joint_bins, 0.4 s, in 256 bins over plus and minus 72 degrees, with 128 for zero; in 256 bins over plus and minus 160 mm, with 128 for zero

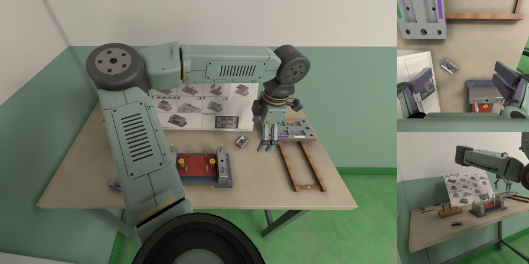R joints -32 110 86 115 69 86 7, 607 -203 101, -1 0 -100, -100 0 1, 120. Torso joints 619. Base. Head 0 49. Camera 234 0 545, 66 0 -76, 0 -100 0

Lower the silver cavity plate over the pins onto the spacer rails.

154 125 138 99 132 129 132 255 128 128 128 128 128 128
